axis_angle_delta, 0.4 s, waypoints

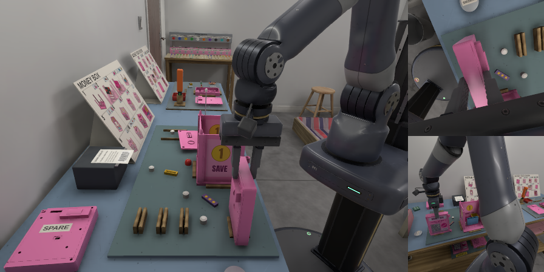R 488 -6 156, 0 0 -100, 86 -51 0, 27. Base. Camera 797 305 443, -49 -75 -44, -84 53 4

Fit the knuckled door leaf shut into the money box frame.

position: 0.0 0.0 0.1; rotation: -0.36 0.93 0.06 0.1; gripper: 1.7
base: 0.0 0.0 0.0
